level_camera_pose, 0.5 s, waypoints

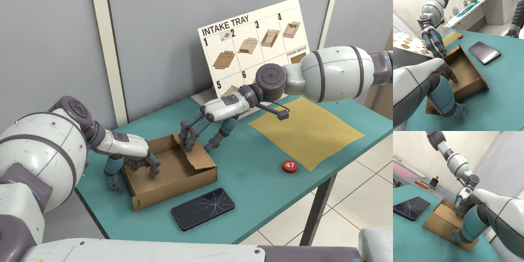R 4 644 699, -51 83 -23, -75 -56 -37, 46, tips 21 25 153, 30 91 155, 6 92 155. L -160 689 619, 2 100 0, -89 2 -45, 45, tips 19 -13 151, 22 -103 153, 8 -54 93. Base. Camera 710, 0 65 76, 100 1 0
R501661425449583477425444463046t500500500i500500500m500500500 L460672405502600500411502455045t500500500i500500500m500500500 B500500500

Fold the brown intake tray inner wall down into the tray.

R500663425457589481420453461034t500505500i500492500m500494500 L460674405501600499410500455048i500495500
